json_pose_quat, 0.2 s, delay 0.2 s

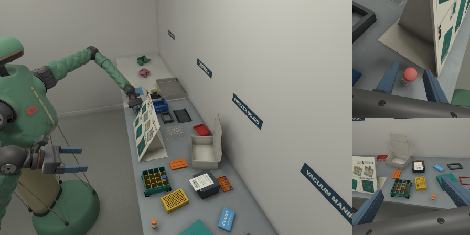R 666 -468 457, 77 47 -43, 57 -81 13, 110. L 662 396 65, 45 -54 -71, -76 -65 0, 46. Base. Camera 1062 -986 1042, -6 81 -59, 100 7 0
{"right": {"position": [0.666, -0.468, 0.457], "rotation": [0.106, -0.795, -0.291, -0.522], "gripper": 0.110}, "left": {"position": [0.662, 0.396, 0.065], "rotation": [0.163, 0.838, -0.388, 0.347], "gripper": 0.046}, "base": [0.000, 0.000, 0.000]}

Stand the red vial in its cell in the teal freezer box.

{"right": {"rotation": [0.106, -0.794, -0.291, -0.523]}, "left": {"position": [0.662, 0.396, 0.066], "gripper": 0.013}}
